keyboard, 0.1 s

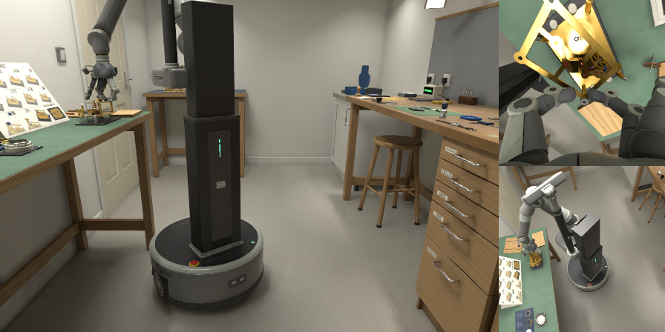R -668 156 1548, 0 100 1, -82 0 58, 18, tips 0 -22 158, 30 124 157, 0 20 160, -30 125 157. Base. Camera 1130, 0 30 96, 100 0 0

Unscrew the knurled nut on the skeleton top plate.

> d4 w6 x1
